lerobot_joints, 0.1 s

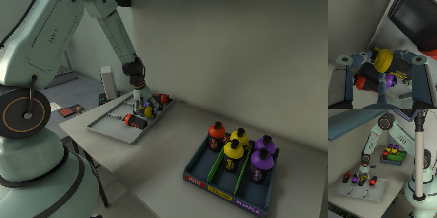R joints -13 35 115 -24 15 -71, 483 88 44, 21 -4 -98, -26 96 -10, 58, tips 0 -36 147, 33 19 147, -33 19 147. Torso joints 315. Base. Camera -32 -512 516, 62 59 -51, 67 -74 -5
{"j1.pos": -12.6, "j2.pos": 35.4, "j3.pos": 115.0, "j4.pos": -23.9, "j5.pos": 14.8, "j6.pos": -70.9, "grip.pos": 41, "thumb_x.pos": 0.0, "thumb_y.pos": -35.7, "thumb_z.pos": 146.9, "index_x.pos": 32.5, "index_y.pos": 18.6, "index_z.pos": 146.8, "middle_x.pos": -32.7, "middle_y.pos": 18.7, "middle_z.pos": 146.6, "t1.pos": 315.1, "forward.pos": 0.0, "left.pos": 0.0, "turn_left.pos": 0.0}

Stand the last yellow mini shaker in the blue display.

{"j1.pos": -12.7, "j2.pos": 35.5, "j3.pos": 114.9, "j4.pos": -24.0, "j5.pos": 14.8, "j6.pos": -70.7, "grip.pos": 29, "thumb_x.pos": 0.0, "thumb_y.pos": -24.7, "thumb_z.pos": 143.9, "index_x.pos": 17.2, "index_y.pos": 10.2, "index_z.pos": 142.5, "middle_x.pos": -18.7, "middle_y.pos": 11.7, "middle_z.pos": 142.6, "t1.pos": 315.0, "forward.pos": 0.1, "left.pos": -0.1, "turn_left.pos": 0.0}
